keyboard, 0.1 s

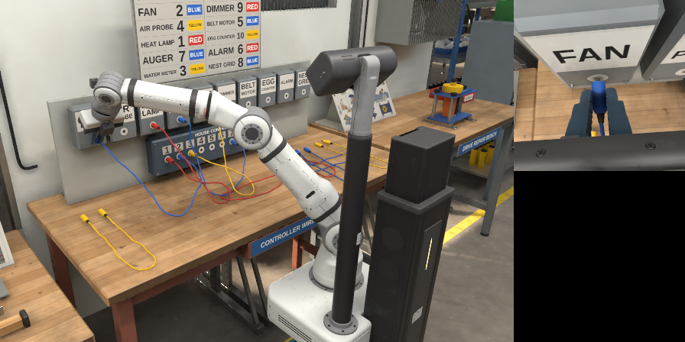R -462 438 1231, -43 77 48, 75 0 66, 15. Base. Camera 661, 0 40 92, 100 -1 0

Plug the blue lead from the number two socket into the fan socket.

> a1 r1 w1 x15
